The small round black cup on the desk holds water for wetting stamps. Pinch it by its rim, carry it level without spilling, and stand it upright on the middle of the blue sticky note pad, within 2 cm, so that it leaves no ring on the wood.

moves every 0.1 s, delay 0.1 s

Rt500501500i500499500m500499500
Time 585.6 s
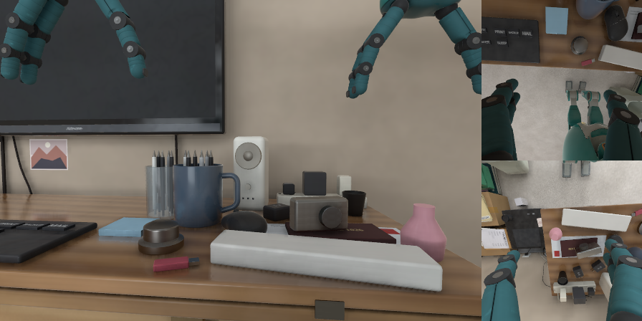C502 R555476329499600501401499511126t500425646i512574647m488574647e606430276 L450473324500600500600500491126t500575645i512426647m488426647e389431285

R500502503502499500500t500509500i500491500m500491500
R501505508504498499500t500512500i500488500m500488500
R501508515507497498500t500511499i500489499m500489499
R501512521510496498500t500508499i500490499m500490499
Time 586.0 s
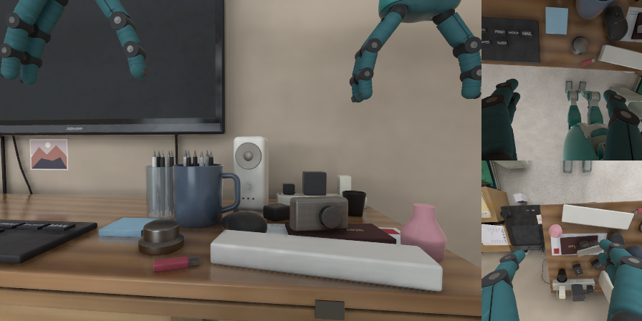C502 R555477332500600505400500509111t500435646i512563647m488563647e606431276 L450473324500600500600500491126t500575645i512426647m488426647e389431285

R502514525511495498500t500506500i500489500m500489500
R502515527512495498500t500506500i500488500m500488500
R502515529512495498500t500506500i500488500m500488500
R502515529511495498500t500507500i500488500m500488500e499505504
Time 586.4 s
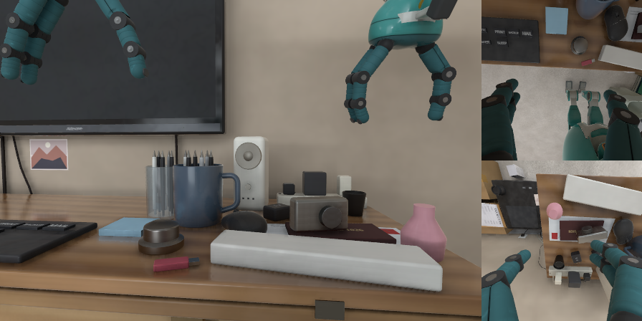C502 R556483343503598522400502502089t500444646i512550647m488550647e606434278 L450473324500600500600500491126t500575645i512426647m488426647e389431285

R502515529510496498500t500508500i500488500m500488500
R502515528510496498500t500509500i500488500m500488500
R502515526509497498500t500509500i500488500m500488500
R502514525507497499500t500509500i500488500m500488500
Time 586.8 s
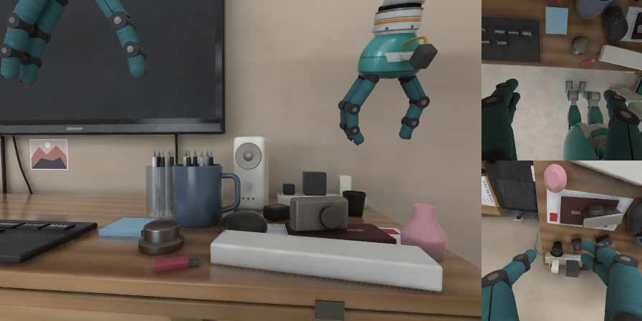C502 R557490356504593536400506496066t500453646i512536647m488536647e605437281 L450473324500600500600500491126t500575645i512426647m488426647e389431285

R502513524506497499500t500509500i500488500m500488500
R502512522505498499500t500511500i500488500m500488500
R502512521504499499500t500512500i500489500m500489500e494504506
R501512519503499500500t500512500i500495500m500495500
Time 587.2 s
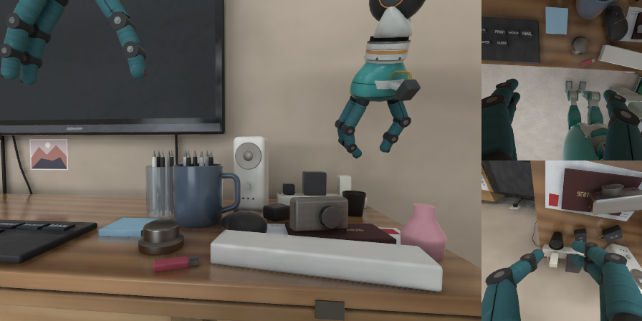C502 R558495367504590543401508493040t500465646i512522647m488522647e604441284 L450473324500600500600500491126t500575645i512426647m488426647e389431285

R501511518502499500500t500512500i500496500m500496500
R501511517t500512500
R501510515501500500500t500507498i500492498m500492498
R501509513t500503500i500499500m500499500
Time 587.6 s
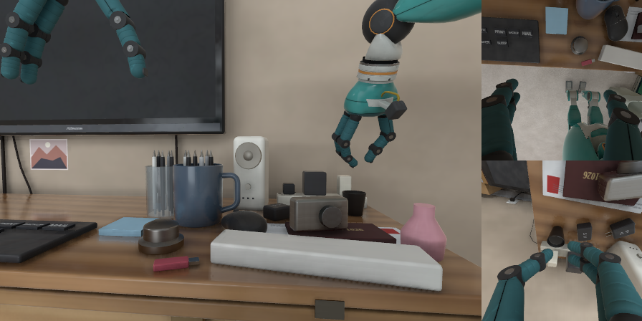C502 R558500375504589545401508493020t500480646i512516647m488516647e600444288 L450473324500600500600500491126t500575645i512426647m488426647e389431285

R501508512t500506498i500496499m500496499
R501508511t500514495i500492497m500492497
R501508509t500501501i500502501m500502501
R500507508t500496502
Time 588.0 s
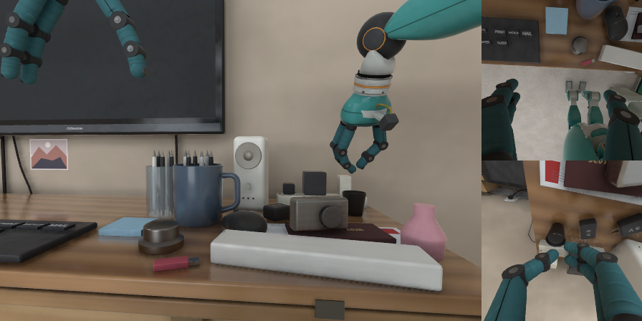C502 R559504380504589546401508493003t500489642i512510645m488510645e598447291 L450473324500600500600500491126t500575645i512426647m488426647e389431285

R500505507i500506502m500506502
R501504505
R500504504
R500503503
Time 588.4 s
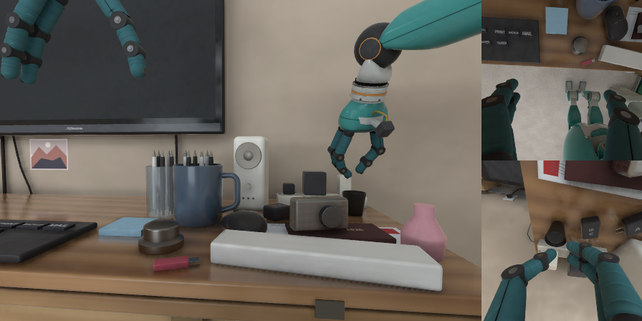C502 R559506382504589546401508493015t500483645i512515647m488515647e596449292 L450473324500600500600500491126t500575645i512426647m488426647e389431285

R500502502
hold
hold
R500500501
R499502507
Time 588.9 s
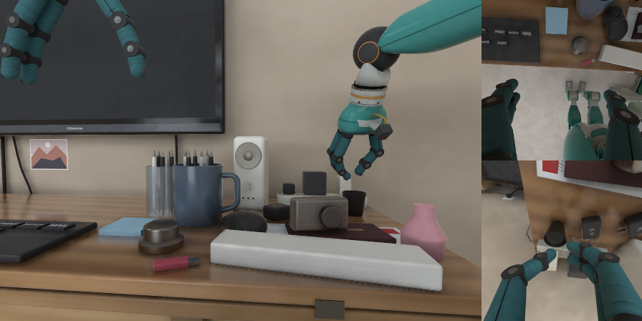C502 R559507383504589546401508493016t500483645i512516647m488516647e595450293 L450473324500600500600500491126t500575645i512426647m488426647e389431285

R497506512
R497516512
R498524509
R499525505e495511505
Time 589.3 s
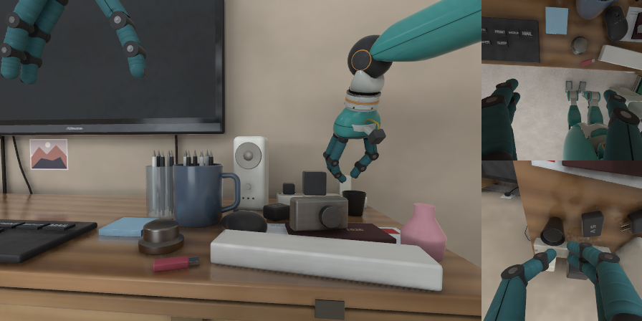C502 R558510387504589546401508493016t500483645i512516647m488516647e592452295 L450473324500600500600500491126t500575645i512426647m488426647e389431285

R500521501e499506501
R500515500
R500512500
R500506500
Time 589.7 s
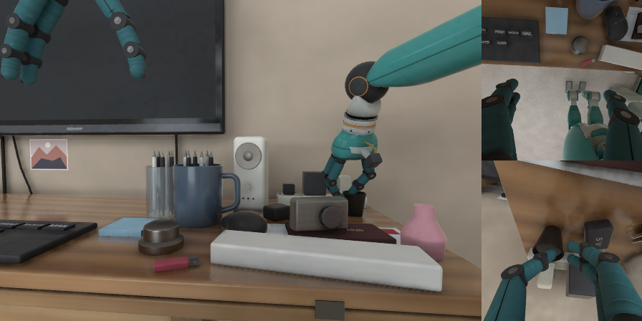C502 R558520388504589546401509493016t500483645i512516647m488516647e590456297 L450473324500600500600500491126t500575645i512426647m488426647e389431285

hold
hold
Rt500504500i500495500m500495500
hold
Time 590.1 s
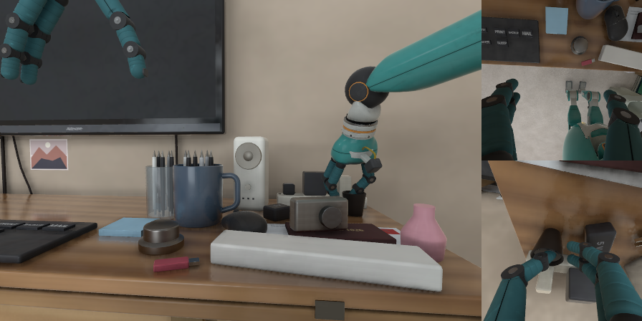C502 R558521388504589546401509493015t500483645i512516647m488516647e590457297 L450473324500600500600500491126t500575645i512426647m488426647e389431285

Rt500504500i500494500m500494500
Rt500504500i500494500m500494500
Rt500504500i500494500m500494500
Rt500504501i500494500m500494500
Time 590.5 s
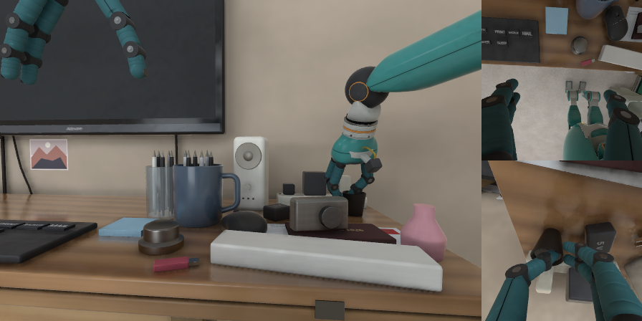C502 R558521388504589546401509493003t500488645i512509647m488509647e590457297 L450473324500600500600500491126t500575645i512426647m488426647e389431285

Rt500504500i500494499m500494499
Rt500499500i500494500m500499500
Rt500505498i500496498m500495498
Rt500509496i500493497m500492497
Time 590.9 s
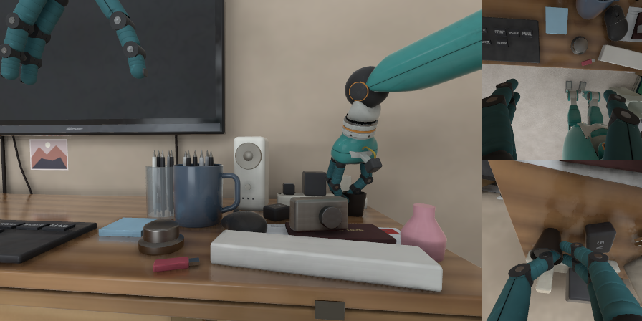C502 R558521388504589546401509493000t500489646i512504648m488505647e590457297 L450473324500600500600500491126t500575645i512426647m488426647e389431285

R500500500t500513494i500491495m500490495
R500497500m500491496
R500493500
R500489500t500512495
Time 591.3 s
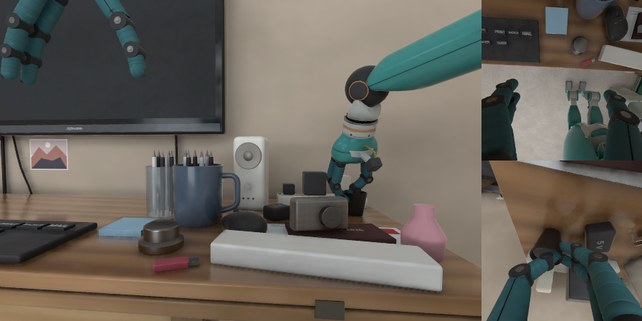C502 R558521388504589546401509493000t500491645i512504647m488504647e590457297 L450473324500600500600500491126t500575645i512426647m488426647e389431285

R500486500m500491496
R500483500t500513494
R500481501
R500484500i500490495
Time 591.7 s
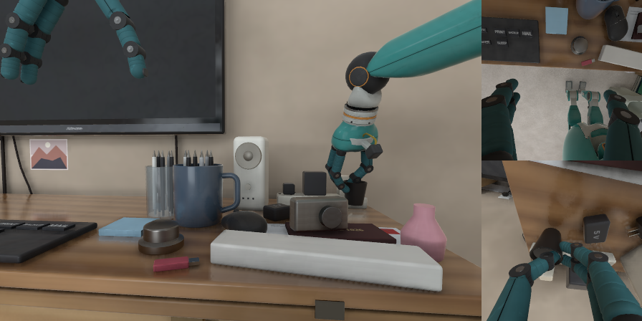C502 R558515388504589546401508493000t500491646i512504647m488504647e591455296 L450473324500600500600500491126t500575645i512426647m488426647e389431285

R499489500
R500494500
hold
hold
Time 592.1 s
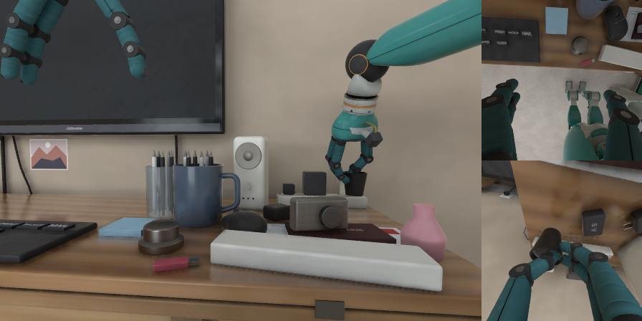C502 R558510388504589546401508493000t500491645i512504647m488504647e591453296 L450473324500600500600500491126t500575645i512426647m488426647e389431285

hold
hold
hold
hold
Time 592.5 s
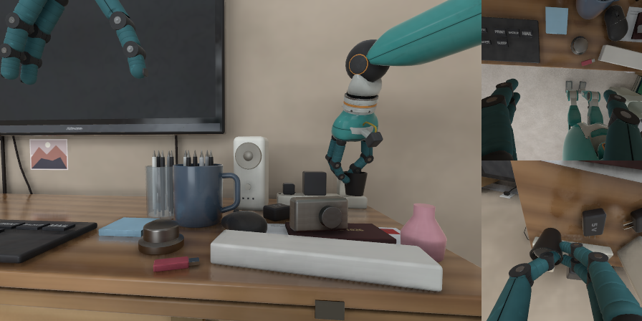C502 R558510388504589546401508493000t500491645i512504647m488504647e591453296 L450473324500600500600500491126t500575645i512426647m488426647e389431285

hold
hold
hold
hold
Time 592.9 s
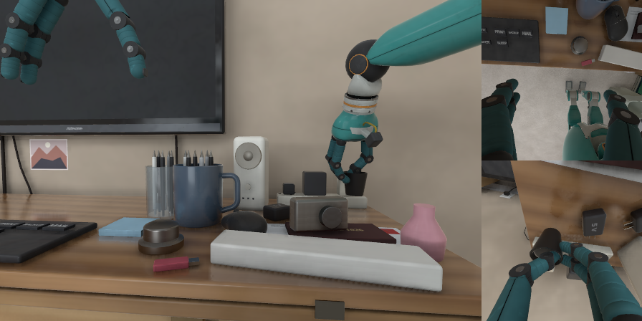C502 R558510388504589546401508493000t500491645i512504647m488504647e591453296 L450473324500600500600500491126t500575645i512426647m488426647e389431285

hold
hold
hold
hold
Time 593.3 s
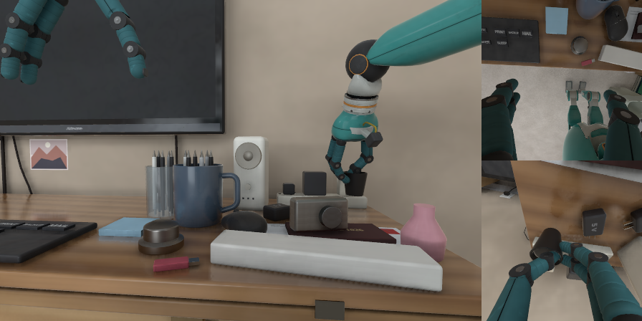C502 R558510388504589546401508493000t500491645i512504647m488504647e591453296 L450473324500600500600500491126t500575645i512426647m488426647e389431285

R499499499 L499500500
R496497497500499499500 L492500501
R492495494499498499500 L484500502
R486492490499497499500 L475500503
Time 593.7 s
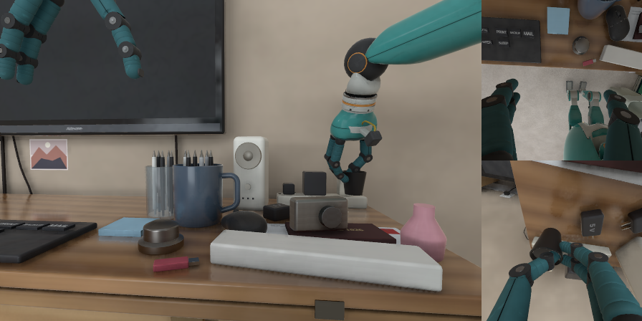C502 R557509387504589546401509492000t500491645i512504647m488504647e590452296 L448473324500600499600500491126t500575645i512426647m488426647e388431285

R482490487499496500500 L468500503
R477488483499495500500e499487497 L462499504
R472487479499494500500 L460499504
R467487475498493499500 L464500504
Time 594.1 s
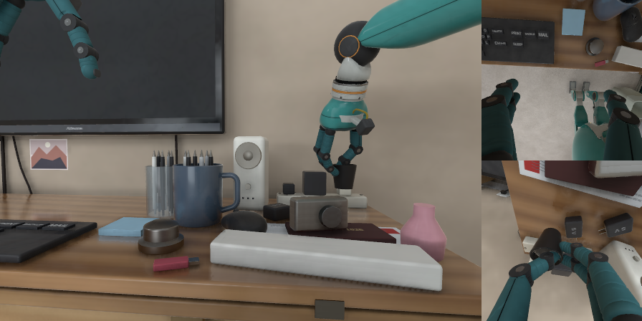C502 R548505381502589545402509485000t500491645i512504647m488504647e590448295 L433473326500600499600500491126t500575645i512426647m488426647e381435279

R463487473498493499500 L471500503
R461488472499492500500 L479500503
R461491472499492500500e492488499 L485500502
R460492472500492500500 L492500501
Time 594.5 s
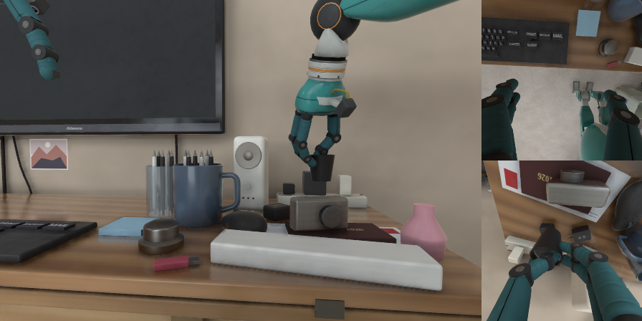C502 R532499369497590543404510474000t500491645i512504647m488504647e589443294 L421473327501600499600499490126t500575645i512426647m488426647e376438274

R459493472500492500500
R459495473499492500500 L500500500
R459496474499492500500
R458498474500492500500e479493504
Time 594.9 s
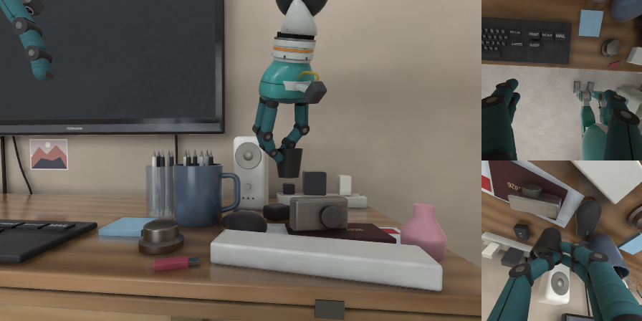C502 R516497359493590543407510464000t500491645i512504647m488504647e583440295 L420473327500600499600500491126t500575645i512426647m488426647e375439273

R456499475500492500500e476493504
R456501478499492500500e473496505
R455501481499492501500e470499506
R454503485500492501500e466501506
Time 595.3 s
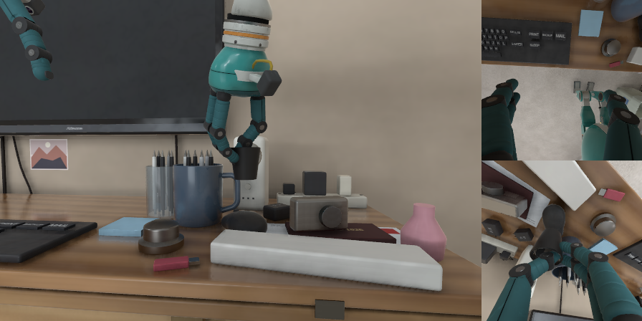C502 R494497347487590541413510451000t500491645i512504647m488504647e572437297 L420473327500600499600500491126t500575645i512426647m488426647e375439273

R452505488500491500500e465504505
R452508493500491500500e461508505
R453509500500492500500e460512504
R454512507501492501500e458515503
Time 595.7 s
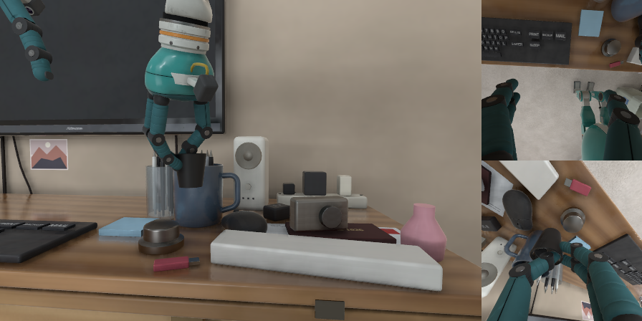C502 R475499343483591539419510442000t500491645i512504647m488504647e557439300 L420473327500600499600500491126t500575645i512426647m488426647e375439273

R458514513501493501500
R466515518500493500500
R472514519500494500500
R479512518501495501500
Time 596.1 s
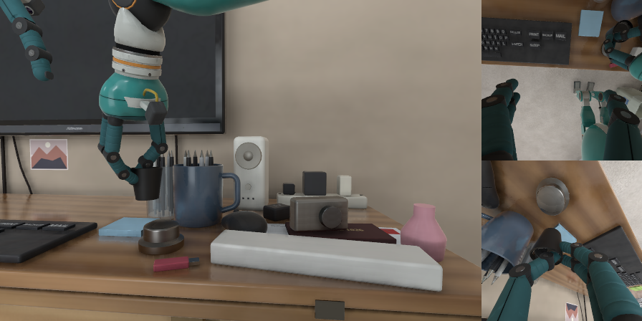C502 R456506349478591536427509432000t500491645i512504647m488504647e539447300 L420473327500600499600500491126t500575645i512426647m488426647e375439273

R484510517501496501500
R490509514501497500500
R493506509501498500500
R497503505
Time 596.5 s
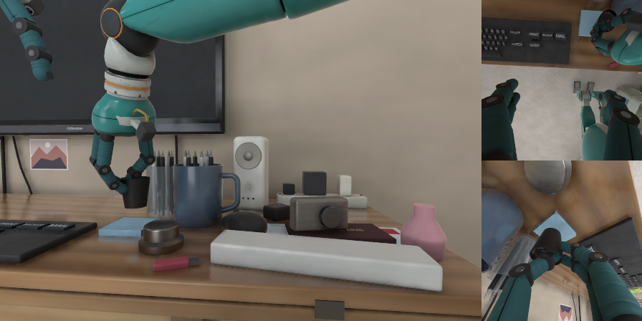C502 R450510355476591535430509429000t500491645i512504647m488504647e529455299 L420473327500600499600500491126t500575645i512426647m488426647e375439273

hold
hold
hold
hold
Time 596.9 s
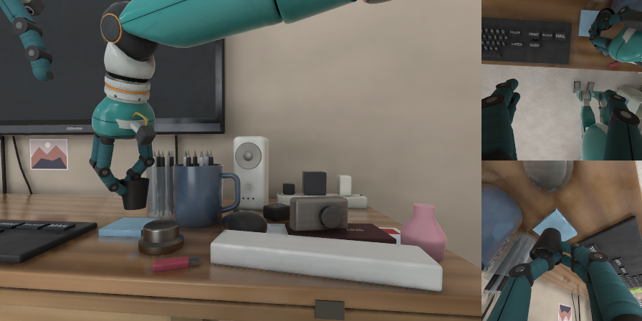C502 R449511356476590535431510428000t500491645i512504647m488504647e528456299 L420473327500600499600500491126t500575645i512426647m488426647e375439273

hold
hold
hold
hold
